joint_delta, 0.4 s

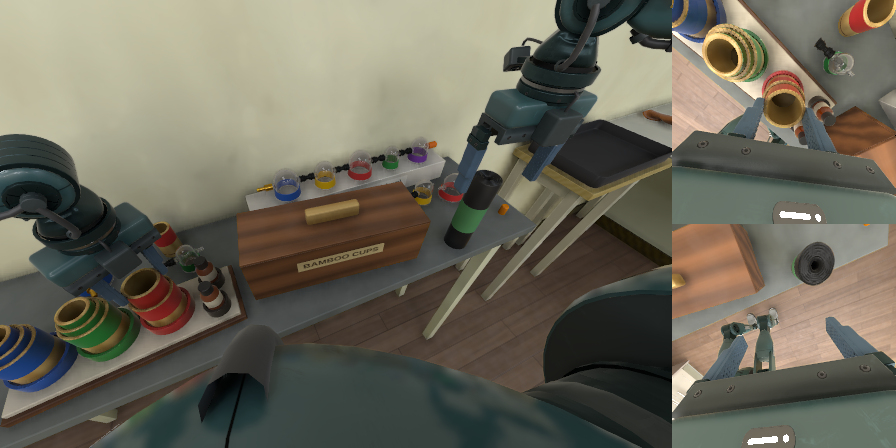R joints -15 113 27 120 -65 88 -141, 348 -339 252, 0 0 -100, -2 -100 0, 110. L joints 94 55 -94 124 -94 90 -69, 387 215 136, 7 7 -100, 67 -74 0, 54. Torso joints 417. Base. Camera 106 -21 494, 65 -18 -74, -26 -96 0

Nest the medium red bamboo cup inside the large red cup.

L477501488501471481503494 B500500500
